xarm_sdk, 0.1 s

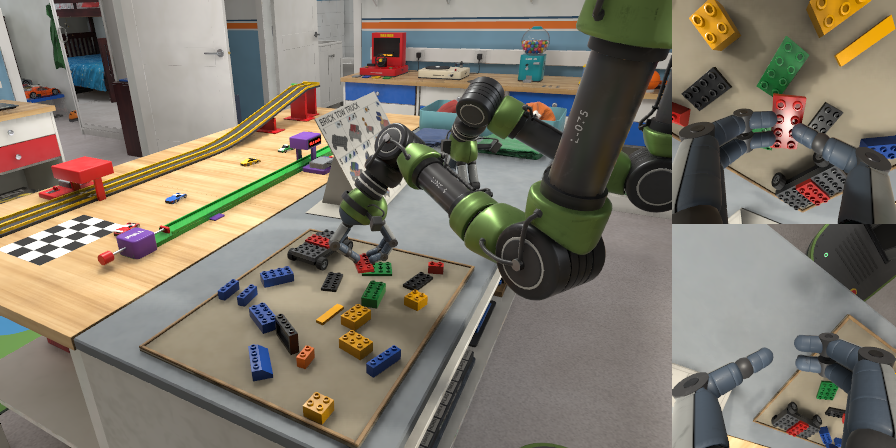R 453 -150 122, 0 0 -100, -77 64 0, 21, tips 0 -19 129, 12 18 130, -12 18 130. L 494 138 62, 0 -1 -100, 62 79 -1, 15, tips 0 16 129, 12 -15 131, -12 -15 131. Base. Camera -46 802 533, 62 -67 -41, -74 -67 -3
right.set_servo_cartesian([452.5, -150.2, 122.2, -179.8, -0.1, -130.1])
right.set_gripper_position(139)
right.move_thumb(0.0, -19.4, 129.3)
right.move_index(11.5, 18.4, 130.2)
right.move_middle(-11.5, 18.4, 130.2)
left.set_servo_cartesian([494.3, 138.3, 62.1, -179.7, 0.1, 141.9])
left.set_gripper_position(98)
left.move_thumb(0.0, 16.5, 129.4)
left.move_index(11.5, -15.2, 130.7)
left.move_middle(-11.5, -15.3, 130.8)
base.move(0.0, 0.0, 0.0)

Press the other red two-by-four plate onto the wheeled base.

right.set_servo_cartesian([452.7, -150.4, 122.0, -179.9, -0.1, -130.1])
right.set_gripper_position(138)
right.move_thumb(0.0, -19.3, 129.3)
right.move_index(11.5, 18.2, 130.2)
right.move_middle(-11.5, 18.2, 130.2)
left.set_servo_cartesian([557.0, 106.9, 69.3, -179.7, 0.0, 163.1])
left.set_gripper_position(0)
left.move_thumb(0.0, 12.4, 127.1)
left.move_index(11.5, -12.8, 129.3)
left.move_middle(-11.5, -12.8, 129.4)
base.move(0.0, -0.1, 0.0)
